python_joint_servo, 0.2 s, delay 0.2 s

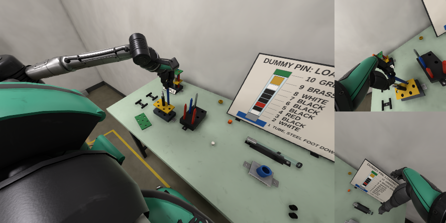R joints 122 25 -78 72 -100 95 -134, 564 -88 1314, 0 0 -100, 100 0 0, 96, tips 15 -12 123, 21 106 124, 4 106 125, -13 107 122, -28 104 102. L joints 87 94 -77 133 61 -67 50, 434 336 1048, 7 6 -100, -99 -10 -8, 1, tips 16 -38 124, 24 -53 125, 6 -55 126, -10 -43 56, -22 -41 51. Torso joints 287. Base. Head 39 43. Camera 99 52 1342, 51 45 -73, 62 -78 -5
right.servo_j([2.134, 0.437, -1.359, 1.265, -1.754, 1.662, -2.337])
right.gripper.move(0.096)
right.move_thumb(0.015, -0.012, 0.123)
right.move_index(0.021, 0.106, 0.124)
right.move_middle(0.004, 0.106, 0.125)
right.move_ring(-0.013, 0.107, 0.122)
right.move_little(-0.028, 0.104, 0.102)
left.servo_j([1.522, 1.640, -1.350, 2.325, 1.066, -1.167, 0.877])
left.gripper.move(0.001)
left.move_thumb(0.016, -0.038, 0.124)
left.move_index(0.024, -0.053, 0.125)
left.move_middle(0.006, -0.055, 0.126)
left.move_ring(-0.010, -0.043, 0.056)
left.move_little(-0.022, -0.041, 0.051)
torso.move(0.287)
base.move(0.000, 0.000, 0.000)
head.move(0.675, 0.755)

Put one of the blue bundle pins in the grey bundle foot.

left.servo_j([1.504, 1.642, -1.363, 2.329, 1.041, -1.147, 0.891])
left.move_thumb(0.015, -0.056, 0.117)
left.move_index(0.022, -0.045, 0.122)
left.move_middle(0.005, -0.044, 0.120)
left.move_ring(-0.010, -0.044, 0.055)
left.move_little(-0.021, -0.041, 0.051)
